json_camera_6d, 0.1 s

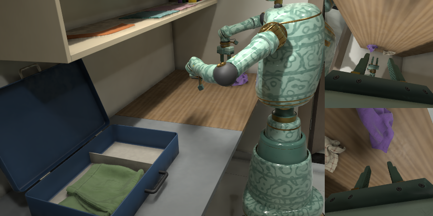R 423 -294 2111, 9 92 38, 61 25 -75, 45. L 234 -155 1678, 38 20 90, -91 -8 40, 50. Base. Camera 748, -9 -92 -39
{"right": {"position": [0.423, -0.294, 2.111], "rotation": [0.787, -0.301, 0.539, 0.610, 0.251, -0.752], "gripper": 0.045}, "left": {"position": [0.234, -0.155, 1.678], "rotation": [-0.157, 0.976, -0.152, -0.911, -0.084, 0.405], "gripper": 0.050}, "base": [0.000, 0.000, 0.000]}

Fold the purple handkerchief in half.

{"right": {"position": [0.424, -0.293, 2.113], "rotation": [0.789, -0.302, 0.535, 0.608, 0.259, -0.750], "gripper": 0.045}, "left": {"position": [0.234, -0.154, 1.678], "rotation": [-0.158, 0.976, -0.152, -0.911, -0.084, 0.404], "gripper": 0.050}, "base": [0.000, 0.000, 0.000]}
